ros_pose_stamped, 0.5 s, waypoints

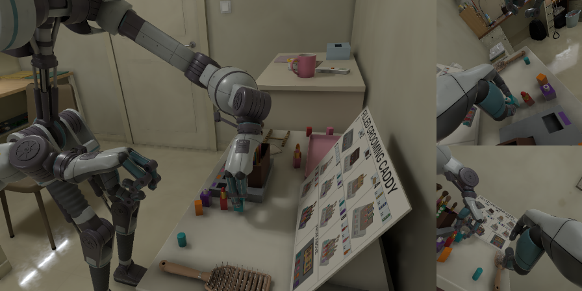R 529 -341 161, 66 6 -75, 74 6 67, 10, tips 24 37 134, 26 80 135, 9 54 93. L 680 -161 52, 0 0 -100, -8 100 0, 9, tips 21 -36 153, 24 -78 155, 9 -54 81. Base. Camera 864 -794 528, -31 84 -44, 95 31 -7
right_pose: {position: {x: 0.5290, y: -0.3415, z: 0.1615}, orientation: {x: 0.631, y: 0.689, z: 0.265, w: 0.239}}
right_gripper: {position: 0.0098}
right_thumb: {thumb_x: 0.0244, thumb_y: 0.0368, thumb_z: 0.1336}
right_index: {index_x: 0.0261, index_y: 0.0796, index_z: 0.1355}
right_middle: {middle_x: 0.0086, middle_y: 0.0543, middle_z: 0.0930}
left_pose: {position: {x: 0.6795, y: -0.1607, z: 0.0518}, orientation: {x: 0.038, y: -0.999, z: 0.001, w: 0.001}}
left_gripper: {position: 0.0090}
left_thumb: {thumb_x: 0.0211, thumb_y: -0.0365, thumb_z: 0.1531}
left_index: {index_x: 0.0240, index_y: -0.0779, index_z: 0.1546}
left_middle: {middle_x: 0.0089, middle_y: -0.0539, middle_z: 0.0807}
base: {forward: 0.0000, left: 0.0000, turn_left: 0.000}

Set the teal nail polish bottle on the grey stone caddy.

right_pose: {position: {x: 0.5288, y: -0.3414, z: 0.1616}, orientation: {x: 0.631, y: 0.689, z: 0.265, w: 0.239}}
right_gripper: {position: 0.0100}
right_thumb: {thumb_x: 0.0245, thumb_y: 0.0361, thumb_z: 0.1337}
right_middle: {middle_x: 0.0083, middle_y: 0.0544, middle_z: 0.0933}
left_pose: {position: {x: 0.6726, y: -0.1360, z: 0.1457}, orientation: {x: 0.034, y: -0.999, z: 0.001, w: -0.002}}
left_gripper: {position: 0.0000}
left_thumb: {thumb_x: 0.0224, thumb_y: -0.0454, thumb_z: 0.1503}
left_index: {index_x: 0.0253, index_y: -0.0693, index_z: 0.1521}
left_middle: {middle_x: 0.0088, middle_y: -0.0549, middle_z: 0.0789}
base: {forward: 0.0001, left: 0.0002, turn_left: 0.000}
